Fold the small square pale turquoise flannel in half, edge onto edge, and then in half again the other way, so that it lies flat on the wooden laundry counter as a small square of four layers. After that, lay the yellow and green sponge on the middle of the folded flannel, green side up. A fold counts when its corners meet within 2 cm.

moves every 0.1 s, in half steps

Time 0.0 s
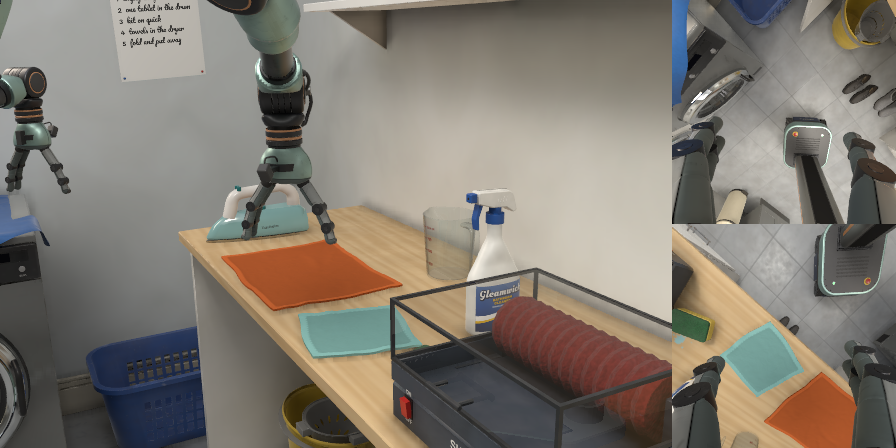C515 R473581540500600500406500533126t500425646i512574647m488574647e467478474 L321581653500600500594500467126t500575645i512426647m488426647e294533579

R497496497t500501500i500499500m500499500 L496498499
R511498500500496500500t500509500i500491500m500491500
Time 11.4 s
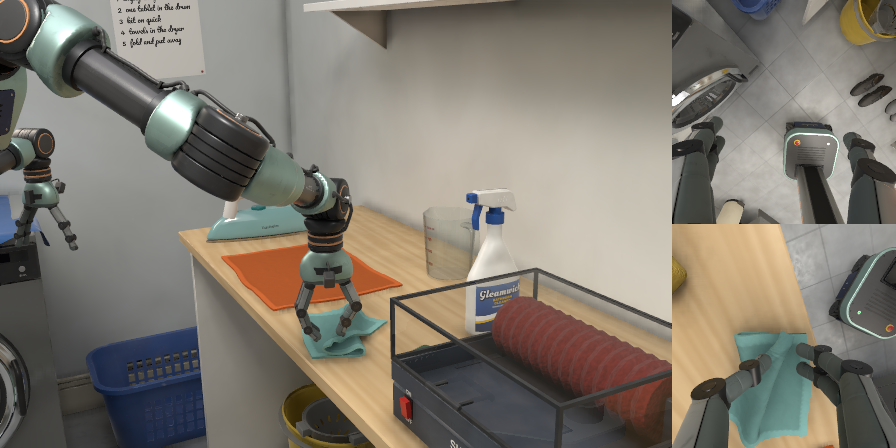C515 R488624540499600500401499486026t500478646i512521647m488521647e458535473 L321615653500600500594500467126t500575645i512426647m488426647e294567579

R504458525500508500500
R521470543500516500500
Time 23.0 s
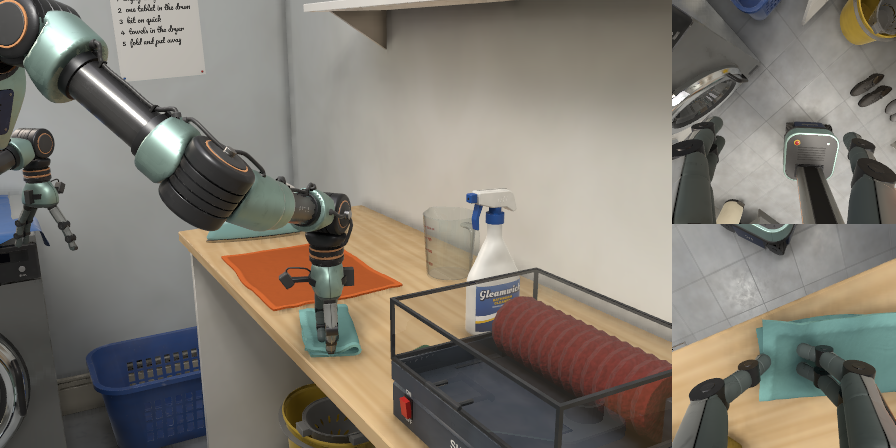C515 R488632543500600502488498599027t500477645i512522646m488521646e452546477 L320615653500600500594500467126t500575645i512426647m488426647e294567579

Ri500501501
hold
R498502499t500504500i500496500m500496500
R497502501i500495500
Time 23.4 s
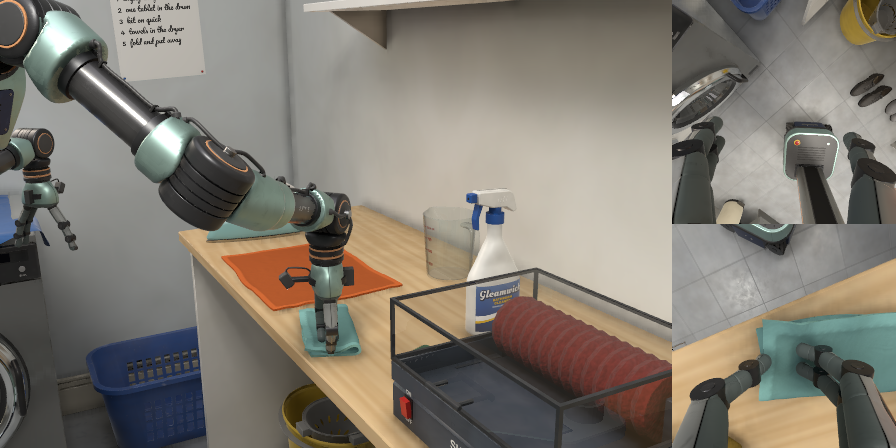C515 R488632544500600502488498599024t500479645i512520646m488520646e452546477 L320615653500600500594500467126t500575645i512426647m488426647e294567579

R497504503t500504500m500495500
R499502504t500504500i500496500m500496500
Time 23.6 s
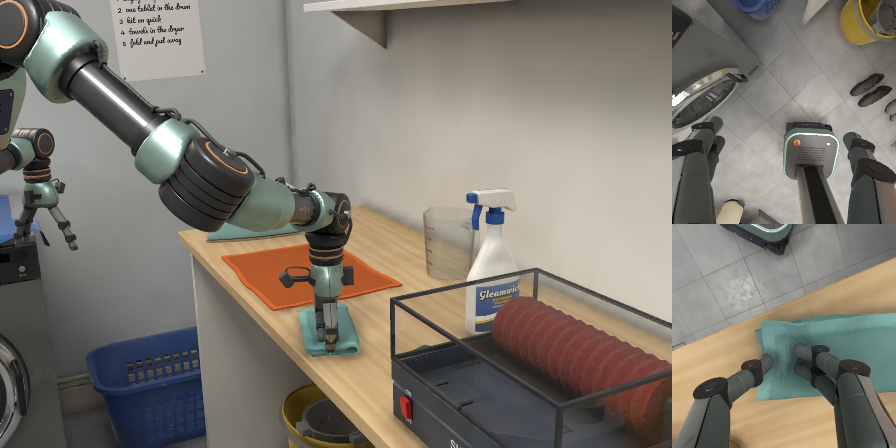C515 R488632544500600502488498599021t500480645i512518646m488518646e452546477 L320615653500600500594500467126t500575645i512426647m488426647e294567579

R497502503t500504500i500496500m500496500
R496504505t500504500i500496500m500496500
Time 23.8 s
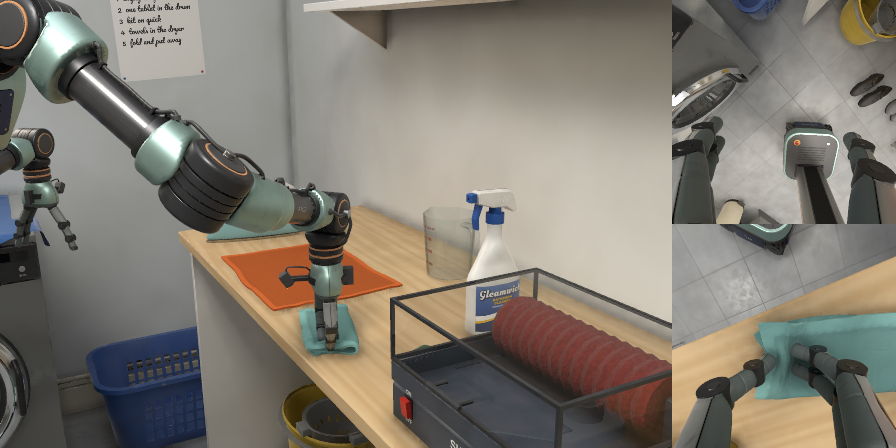C515 R488632545500600502488498599015t500483645i512515646m488515646e452547478 L320615653500600500594500467126t500575645i512426647m488426647e294567579

R496502505t500504500i500496500m500496500
R499502504t500504501i500497501m500497501
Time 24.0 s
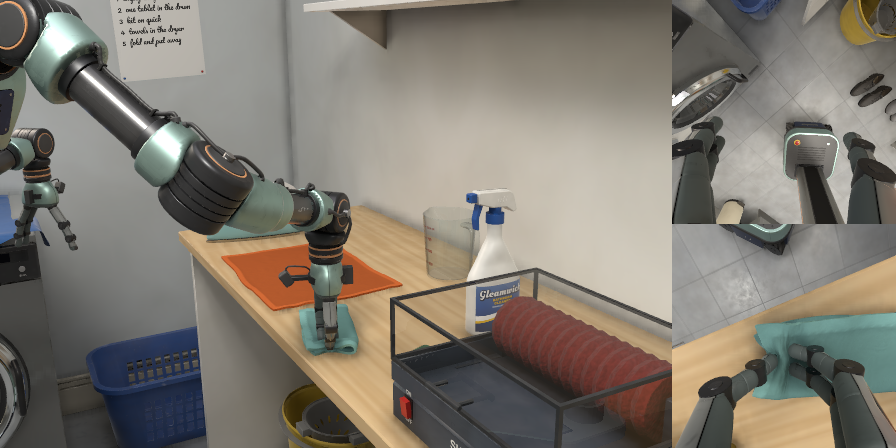C515 R488632546500600502488498599010t500485645i512512646m488512646e451548478 L320615653500600500594500467126t500575645i512426647m488426647e294567579

R498502506t500504501i500497501m500497501
R498502506t500505500i500496501m500496501
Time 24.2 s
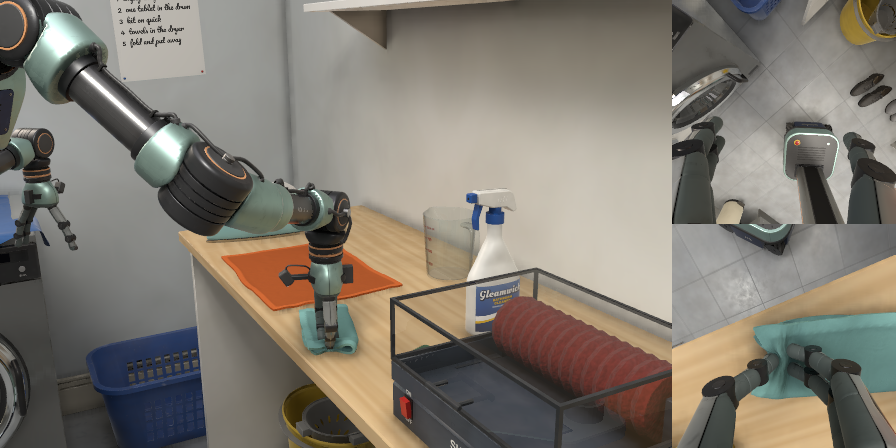C515 R488632546500600502488498599008t500486646i512511646m488510647e451548479 L320615653500600500594500467126t500575645i512426647m488426647e294567579

Rt500500499i500495500m500495500
R497504501t500500499i500495500m500495500
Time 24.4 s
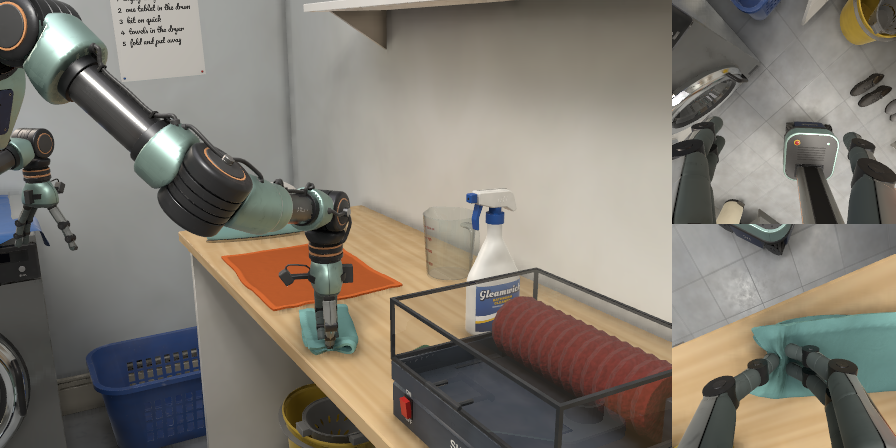C515 R488632547500600502488498599006t500485646i512509647m488509647e451548480 L320615653500600500594500467126t500575645i512426647m488426647e294567579

Ri500494499m500494499
Ri500494500m500494500
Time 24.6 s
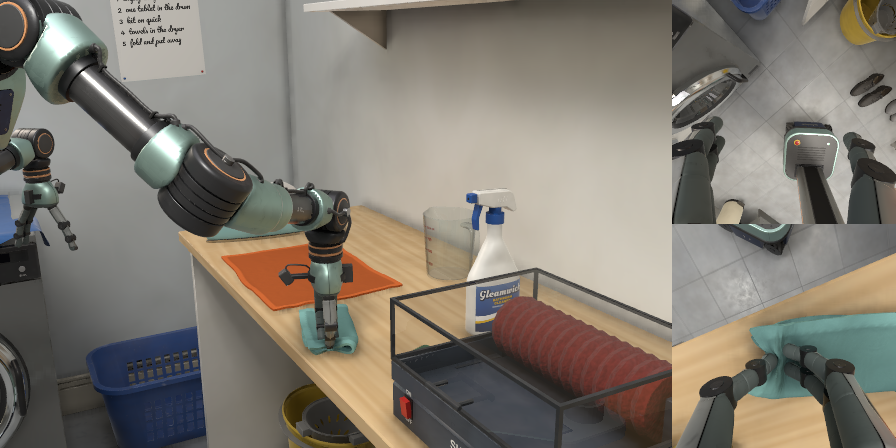C515 R488632547500600502488498599006t500484646i512506647m488506647e451549480 L320615653500600500594500467126t500575645i512426647m488426647e294567579

Rm500494500
Rt500502499i500494499m500494499
Rt500506498i500496498m500496498
Rt500510497i500494497m500494497
Rt500512496i500493496m500492496
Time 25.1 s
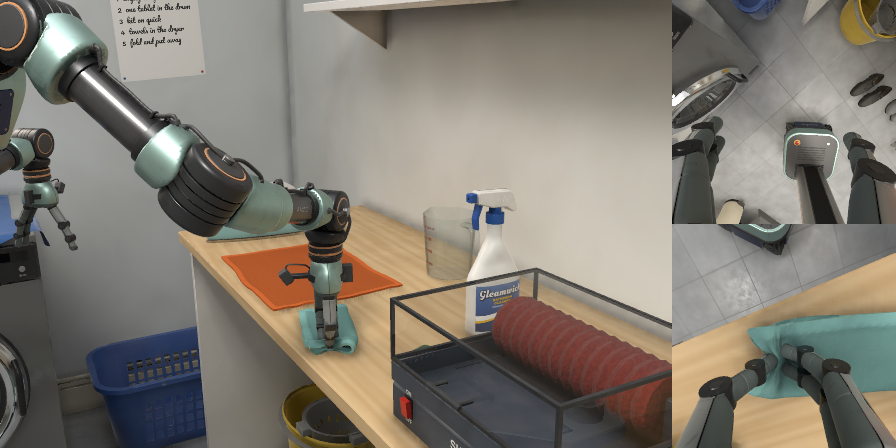C515 R488632547500600502488498599003t500484646i512504647m488504647e451549480 L320615653500600500594500467126t500575645i512426647m488426647e294567579

R498504495
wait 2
R498484499i500493497
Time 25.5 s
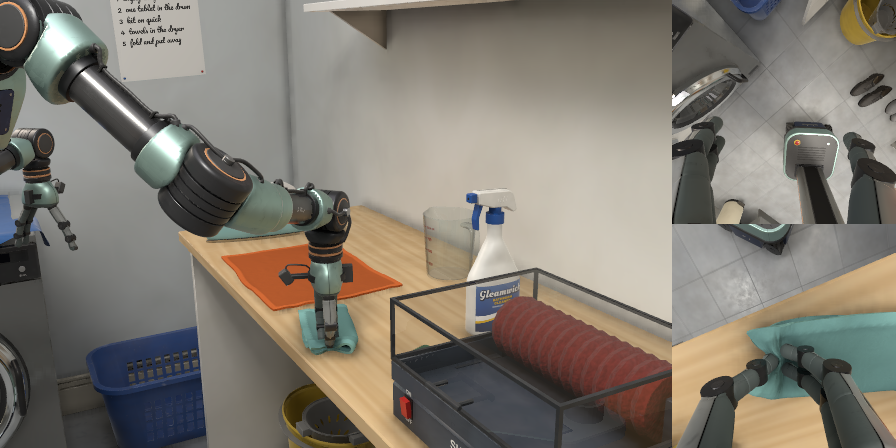C515 R488632547500600502488498599002t500485646i512504647m488504647e451549480 L320615653500600500594500467126t500575645i512426647m488426647e294567579

R496462505498500499500t500509497m500493497
R496442518496500499500i500494498
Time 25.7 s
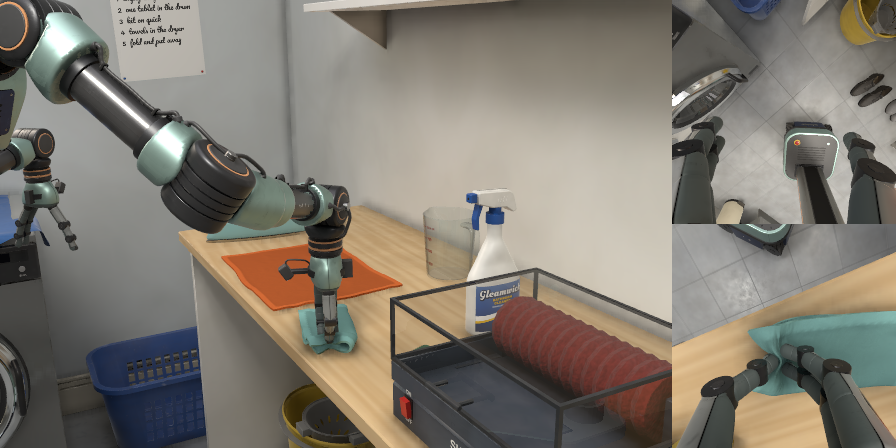C515 R488628548500600502488498599002t500485646i512504646m488504647e452547479 L321615653500600500594500467126t500575645i512426647m488426647e294567579

R493432531
R491440550t500508497m500494497
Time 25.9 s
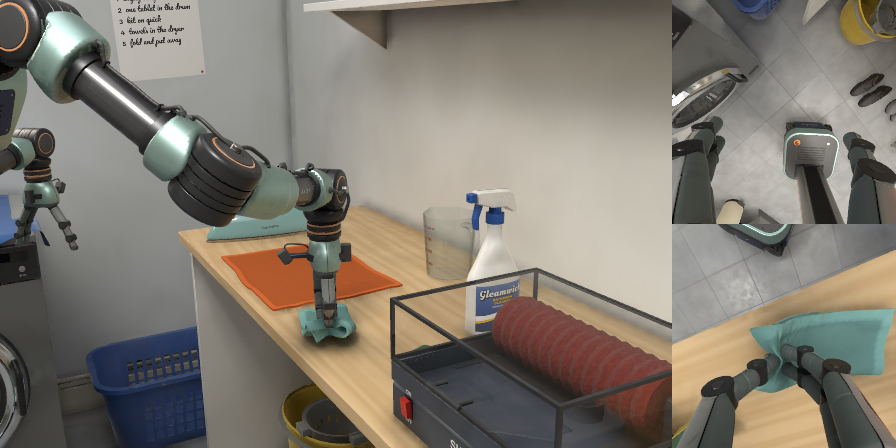C515 R487621551500600501488500599002t500485646i512504647m488504647e454545480 L321615653500600500594500467126t500575645i512426647m488426647e294567579

R490458564
R491478561
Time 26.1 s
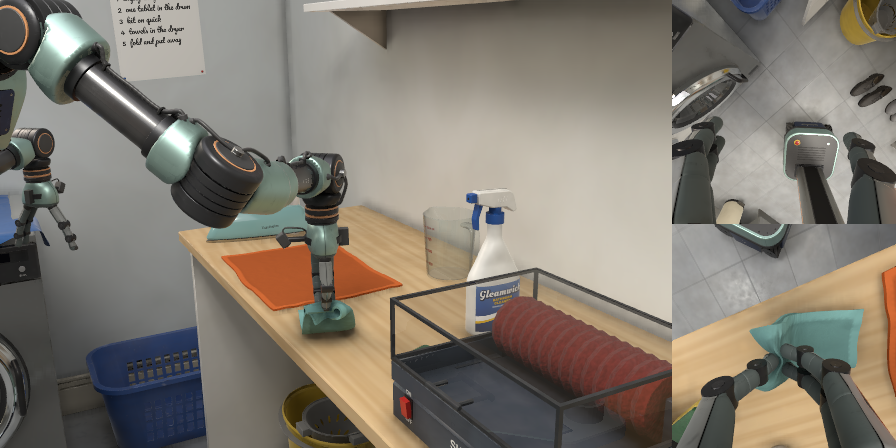C515 R486617558500600501488499599002t500485646i512504647m488504647e453548486 L320615653500600500594500467126t500575645i512426647m488426647e294567579

R493492549
R494498528
